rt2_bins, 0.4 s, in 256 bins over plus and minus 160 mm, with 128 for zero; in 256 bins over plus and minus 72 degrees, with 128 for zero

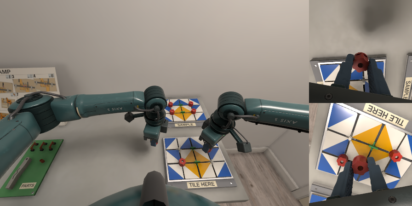R 367 -202 119, 0 1 -100, -60 80 0, 25. L 399 -2 115, 0 0 -100, 97 -24 0, 25. Base. Head 0 42. Camera 113 -1 571, 74 0 -67, 0 -100 0

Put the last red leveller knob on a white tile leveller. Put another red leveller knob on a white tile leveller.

0 128 128 128 128 128 128 255 128 128 128 128 128 128 254 126 120 123 128 128
